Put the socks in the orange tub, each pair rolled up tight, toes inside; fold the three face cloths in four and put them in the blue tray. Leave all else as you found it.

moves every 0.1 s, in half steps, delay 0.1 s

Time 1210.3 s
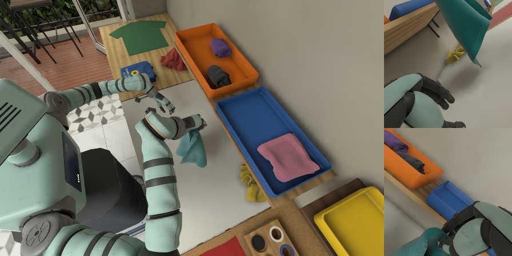C559 R508632332513596524590478538001t513536602i518550605m503549605e488611238 L473698394520596482410526536030t512482604i518439605m503439605e375683418

R500480500e494482503 Le501490489
R501486499499500501500e497488503
hold
hold
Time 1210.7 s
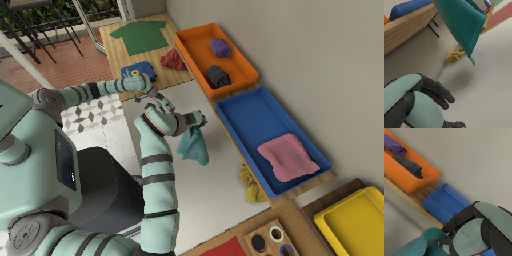C559 R509629332512596524590479538001t513536602i518550605m503549605e486606239 L473698394520596482410526536030t512482604i518439605m503439605e374681415

L499494499
hold
L499494499
hold
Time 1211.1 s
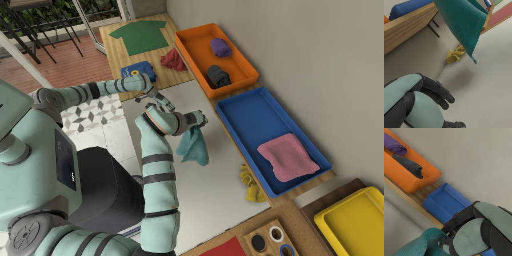C559 R509629332512596524590479538001t513536602i518550605m503549605e486606239 L473698394520596482410525536030t512482604i518439605m503439605e374681415

hold
hold
hold
hold
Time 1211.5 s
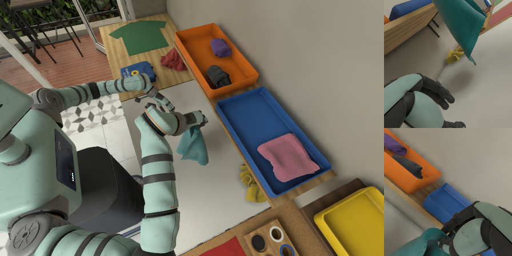C559 R509628332512596524590479538001t513536602i518550605m503549605e486606239 L473698394520596482410526536030t512482604i518439605m503439605e374681415

hold
hold
hold
hold
